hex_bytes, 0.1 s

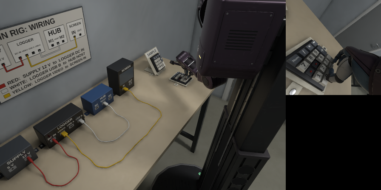R 292 701 1043, 11 99 -8, 63 0 78, 11, tips 14 21 90, 15 53 90, 6 37 61, -8 33 54, -18 33 49. Base. Camera 730, 0 63 78, 100 0 0

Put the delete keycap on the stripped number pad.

800800800800800800B378008008007FA819800800800800800800800800800800800800800
